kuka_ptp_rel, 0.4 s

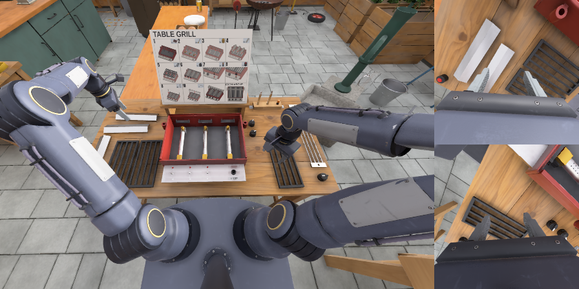R joints 28 7 32 126 -30 54 -107, 329 -232 955, 0 0 -100, 76 65 0, 68. L joints 18 36 -6 63 -6 72 -84, 552 419 977, 8 -15 -99, -88 -48 0, 71. Torso joints 505. Base. Camera 42 -1 1504, 53 -1 -85, -2 -100 0

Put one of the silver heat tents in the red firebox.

R: PTP_REL {A1 0.48, A2 -1.94, A3 -4.27, A4 -0.49, A5 1.72, A6 -0.33, A7 21.91}
L: PTP_REL {A1 4.22, A2 8.66, A3 1.35, A4 -16.54, A5 -7.51, A6 7.96, A7 -24.38}
